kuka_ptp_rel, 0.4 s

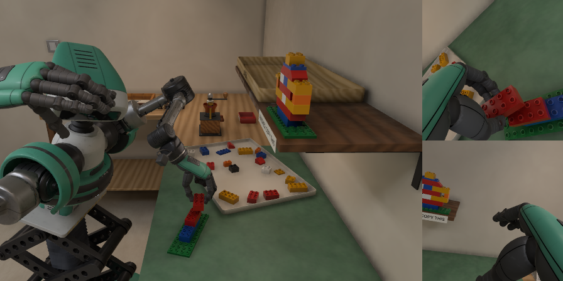R joints 13 92 74 91 105 -82 23, 404 -441 464, 58 42 -70, 80 -12 59, 96, tips 15 -12 123, 21 106 124, 4 106 125, -13 107 122, -28 104 102. L joints 136 15 -101 107 79 -86 101, 492 -55 84, 1 0 -100, -99 -16 -1, 25, tips 15 -27 124, 25 -68 125, 7 -67 125, -11 -42 56, -22 -42 51. Torso joints 132. Base. Camera 683 -865 621, -17 91 -39, 98 19 1

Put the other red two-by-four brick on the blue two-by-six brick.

R: PTP_REL {A1 0.05, A2 0.12, A3 0.05, A4 -0.03, A5 0.02, A6 -0.04, A7 0.07}
L: PTP_REL {A1 -2.23, A2 -11.16, A3 1.80, A4 -9.15, A5 -1.35, A6 4.04, A7 -6.02}
L: GRIP(10.5)
